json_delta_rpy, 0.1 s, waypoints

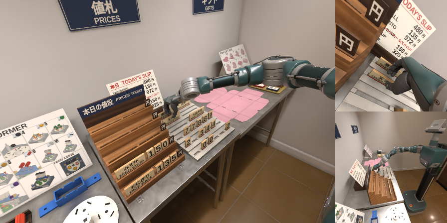R 689 -116 68, 12 -1 -99, 99 1 12, 21, tips 15 29 124, 24 65 126, 6 65 126, -10 40 66, -21 39 60. Base. Camera 152 292 519, 68 -49 -54, -63 -77 -9

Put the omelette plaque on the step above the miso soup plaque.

{"arm": {"position": {"x": 0.2, "y": 0.2, "z": -11.3}, "grip": 0.21, "thumb": {"thumb_x": 0.1, "thumb_y": 1.4, "thumb_z": 0.0}, "index": {"index_x": 0.0, "index_y": -1.5, "index_z": 0.0}, "middle": {"middle_x": 0.0, "middle_y": -1.5, "middle_z": 0.0}, "ring": {"ring_x": 0.0, "ring_y": 0.0, "ring_z": 0.1}, "little": {"little_x": 0.6, "little_y": -0.1, "little_z": -0.8}}, "base": {"forward": 0.1, "left": -0.2, "turn_left": 0.0}}
